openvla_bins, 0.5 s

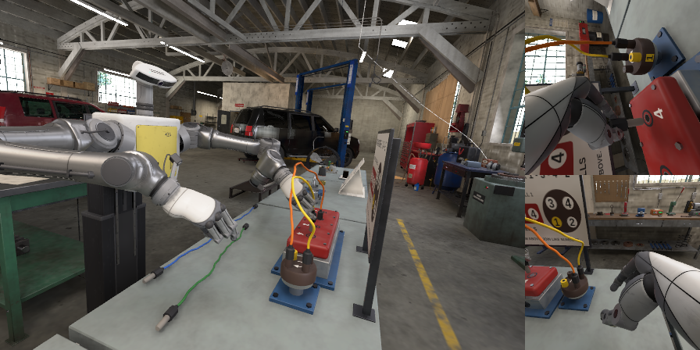R -91 135 596, 32 73 60, 85 6 -53, 22, tips 14 24 134, 16 78 135, 7 47 80, -11 44 71. L 163 132 852, 69 70 19, -7 -19 98, 6, tips 16 -33 134, 17 -63 136, 7 -48 68, -11 -46 60. Base. Camera 461, 8 -98 -18

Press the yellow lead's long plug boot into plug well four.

128 128 128 128 128 128 54 128 128 128 128 128 128 128 128 128 128 128 128 128 128 128 128 128 128 0 128 128 128 128 128 128 128 128 128 128 128 128 128 128 128
